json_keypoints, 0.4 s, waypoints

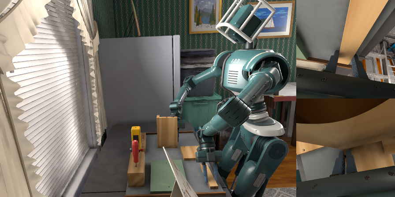R 396 -92 791, 5 45 -89, 99 -10 1, 6. L 293 288 772, 1 50 -87, -100 1 0, 33. Base. Camera 555 1122 1351, 0 -97 -23, -100 1 -4
{"right": {"points": [389.7, -146.7, 898.2, 383.1, -90.7, 791.4, 409.0, -93.4, 791.6]}, "left": {"points": [292.3, 228.3, 876.1, 266.9, 288.7, 772.2, 319.5, 288.1, 772.3]}, "base": [0.0, 0.0, 0.000]}

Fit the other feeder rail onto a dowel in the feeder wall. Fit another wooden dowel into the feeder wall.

{"right": {"points": [389.7, -146.8, 898.0, 375.6, -90.0, 791.2, 416.4, -94.3, 791.4]}, "left": {"points": [294.8, 225.7, 892.8, 286.6, 283.9, 787.7, 306.6, 284.3, 788.2]}}
